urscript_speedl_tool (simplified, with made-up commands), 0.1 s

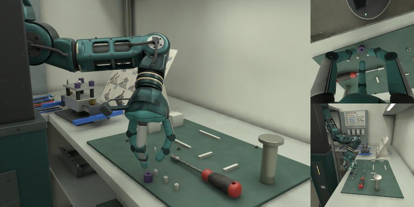R -17 293 635, 0 100 0, 23 0 97, 34, tips 0 -25 152, 21 12 152, -22 13 153. Base. Camera 361, 0 26 97, 100 0 0

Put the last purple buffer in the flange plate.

speedl(in_tool([-0.005, -0.004, 0.115, 0.00, 0.01, 0.12]), a=5)
rq_move(197)
set_thumb([0.000, 0.000, 0.000])
set_index([0.000, 0.000, 0.000])
set_middle([0.000, 0.000, 0.000])
set_base([0.000, 0.000, 0.00])
